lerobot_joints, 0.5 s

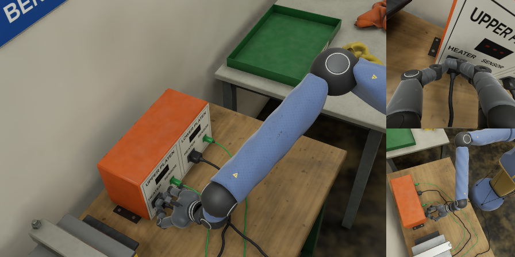R joints 101 10 -119 84 -64 -42 -112, 1040 -20 75, 79 -23 -57, -4 -95 31, 9, tips 0 -16 173, 15 -4 167, -15 35 180. Torso joints 659. Base. Camera 552 582 1200, 34 -60 -72, -91 -41 -9
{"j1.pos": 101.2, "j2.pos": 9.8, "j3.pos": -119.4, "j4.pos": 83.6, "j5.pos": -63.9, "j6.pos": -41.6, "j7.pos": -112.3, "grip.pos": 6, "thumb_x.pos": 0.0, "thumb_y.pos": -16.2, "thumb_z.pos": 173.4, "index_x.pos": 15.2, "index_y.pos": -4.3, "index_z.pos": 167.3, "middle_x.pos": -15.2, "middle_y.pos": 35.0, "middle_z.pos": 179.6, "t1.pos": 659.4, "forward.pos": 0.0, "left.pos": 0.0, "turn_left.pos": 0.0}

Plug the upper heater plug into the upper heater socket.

{"j1.pos": 101.8, "j2.pos": 10.9, "j3.pos": -119.3, "j4.pos": 85.7, "j5.pos": -64.6, "j6.pos": -42.0, "j7.pos": -111.3, "grip.pos": 16, "thumb_x.pos": 0.0, "thumb_y.pos": -27.7, "thumb_z.pos": 174.6, "index_x.pos": 15.2, "index_y.pos": 12.8, "index_z.pos": 171.3, "middle_x.pos": -15.2, "middle_y.pos": 42.9, "middle_z.pos": 179.2, "t1.pos": 659.4, "forward.pos": -0.1, "left.pos": 0.1, "turn_left.pos": 0.0}
